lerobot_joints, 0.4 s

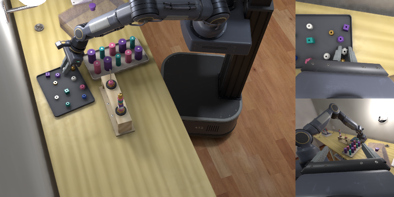R joints 17 2 -11 151 73 72 24, 268 -79 301, 33 94 -10, 94 -33 -6, 110. L joints 19 59 10 72 106 -30 65, 671 353 25, 45 22 -87, 43 -90 0, 20. Torso joints 521. Base. Camera 289 1452 1537, 1 -54 -84, -100 -6 3
{"right_j1.pos": 17.1, "right_j2.pos": 1.9, "right_j3.pos": -11.2, "right_j4.pos": 151.5, "right_j5.pos": 72.6, "right_j6.pos": 71.7, "right_j7.pos": 24.1, "right_grip.pos": 100, "left_j1.pos": 18.9, "left_j2.pos": 59.4, "left_j3.pos": 9.5, "left_j4.pos": 72.5, "left_j5.pos": 106.1, "left_j6.pos": -29.7, "left_j7.pos": 65.2, "left_grip.pos": 18, "t1.pos": 521.2, "forward.pos": 0.0, "left.pos": 0.0, "turn_left.pos": 0.0}

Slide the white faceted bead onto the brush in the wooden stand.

{"right_j1.pos": 17.1, "right_j2.pos": 1.9, "right_j3.pos": -11.2, "right_j4.pos": 151.5, "right_j5.pos": 72.6, "right_j6.pos": 71.7, "right_j7.pos": 24.1, "right_grip.pos": 100, "left_j1.pos": 19.2, "left_j2.pos": 49.9, "left_j3.pos": 9.5, "left_j4.pos": 81.1, "left_j5.pos": 107.2, "left_j6.pos": -31.6, "left_j7.pos": 67.9, "left_grip.pos": 15, "t1.pos": 521.3, "forward.pos": 0.0, "left.pos": 0.0, "turn_left.pos": 0.0}
